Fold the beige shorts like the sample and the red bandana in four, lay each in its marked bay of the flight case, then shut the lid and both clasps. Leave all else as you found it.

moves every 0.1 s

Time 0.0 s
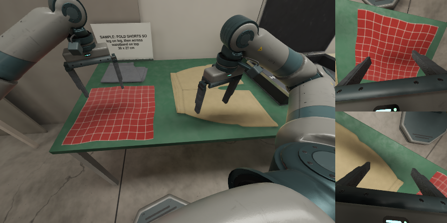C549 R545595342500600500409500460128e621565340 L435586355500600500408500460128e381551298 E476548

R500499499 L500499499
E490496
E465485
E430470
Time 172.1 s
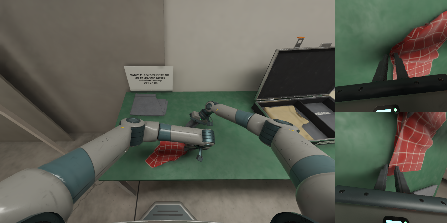C550 R531698377447585493415447500020e605607313 L531697340480595522402479500020e462612320 E500549

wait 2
L500498499
R500498499 L500498498
R500497499 L501497498
R501496499 L501497497
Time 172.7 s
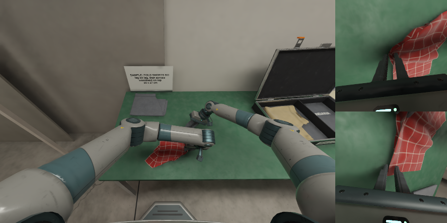C550 R531698377447585493415447500020e605607313 L531696339480595522402479500020e462612320 E500549

R502495499 L502495497
R503493499 L501493497
R503490499500501499504 L501490497500501500504
R505484499499503497500 L499483496500503499500e496490508
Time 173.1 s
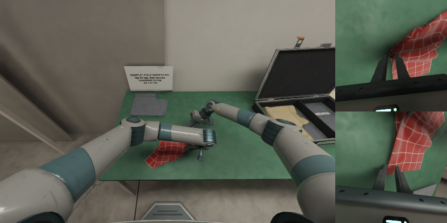C550 R533696377447585494415447501024e607606313 L532694339480595522402479501024e463611320 E500549

R506478499497505494504 L497476496499506498504
R508471499496507491500 L495469496499508498500
R508467499495508490503 L493465497499509497504
R506468500495510490500 L491467497498511497500
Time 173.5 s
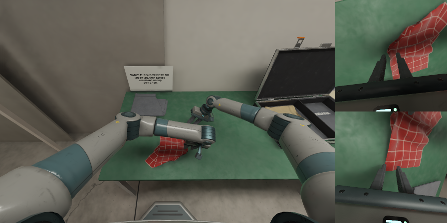C550 R535689377453588494412454508031e610599315 L531687338484596523402481508031e458607324 E500549

R505473499495512490503 L488471498497513497503
R502478499496515491500 L483477500496516497500
R500482499496518491503 L478481503495518497500
R498485500496521491500 L471485506495520497500
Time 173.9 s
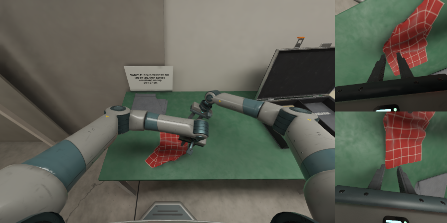C550 R536681378463593496410465527037e613593317 L526678338492597521405486527034e449603328 E500549

R497486500496522491503 L465487509495522496506e448480512
R496487500496522492500 L460488512494522496500
R496488500496522492500 L458489514494522496500
R496490499496522492500 L459490515494522496500
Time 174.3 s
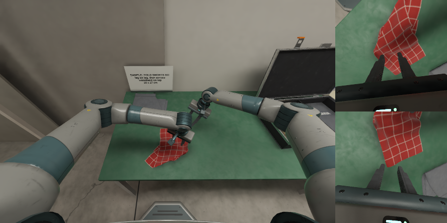C550 R536677378471596500417475549040e613589319 L514674342500599516414492550040e432596331 E500549

R496492499496522491505e488490511 L461492515495522496505
R496494498496522492500e487492511 L466494516495522496500
R496496499496522492500 L471496517495522497500
R496498499496523495500 L477498518496523499500
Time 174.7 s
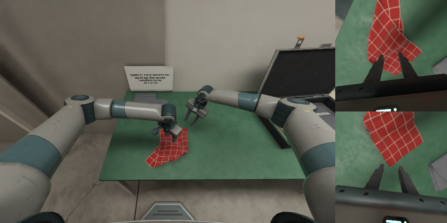C550 R535675378480598502429484569045e610586322 L504673348507599510428498570045e417591331 E500549

R496499499495523497503 L480499520497523501503
R497500498495523498500 L483501521498524503500
R497500499496523498500 L484502524498524503500
R497502498496523498500 L485503526499524503500
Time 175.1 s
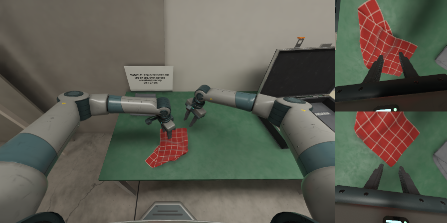C550 R534676378483599501449490585048e608587323 L498674355507600505449499586048e413587332 E500549

R496502498496524499504 L485505528499523503504
R496503498496524499500 L486506530499523504500
R496504498496523499500 L488507531499523504500e514492506
R497505499496522499500 L490508531499522504500e516493506
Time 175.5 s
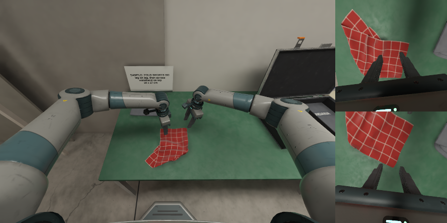C550 R533677377484599501473495596052e606588323 L494676365504600502472499596052e415584333 E500549

R497505499497520499500 L492508529499520503500
R498505499497518499500 L494507527499518502500
R497505498497515499503 L496507524500516502503
R498505498498512499500 L496506520500513502500
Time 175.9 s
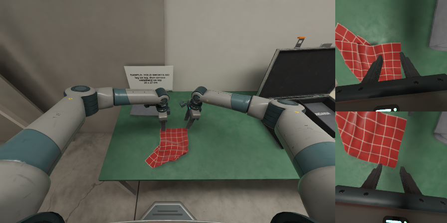C550 R532679377485599500492499600055e604590323 L492679373501600500492500600055e420583335 E500549

R498504498498510500500 L497505516500510502500
R499503498499507500500 L498504511500507501500
R499501499499505500500 L499502507
R499500499 L500501503501502500500
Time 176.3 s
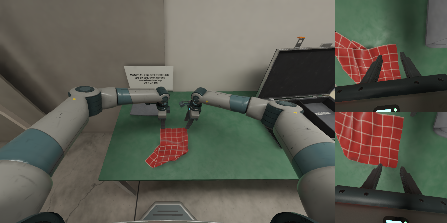C550 R532680377486599500500500600055e603591323 L492680377500600499500501600055e423584335 E500549

hold
hold
L499499499
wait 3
R499504499 L501504499
